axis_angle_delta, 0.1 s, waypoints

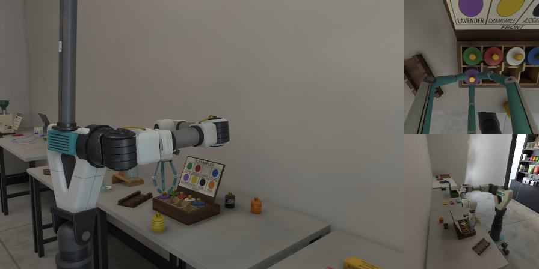R 518 39 96, 0 0 -100, -66 -75 0, 28, tips 0 -20 199, 18 10 199, -17 10 199. Base. Camera -657 -987 610, 81 56 -16, 57 -82 1

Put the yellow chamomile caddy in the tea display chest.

position: -8.2 -5.7 2.6; rotation: 0.72 -0.01 0.69 0.6; gripper: 2.8; thumb: 0.0 0.0 0.0; index: 0.0 0.0 0.0; middle: 0.0 0.0 0.0
base: 0.0 0.0 0.0
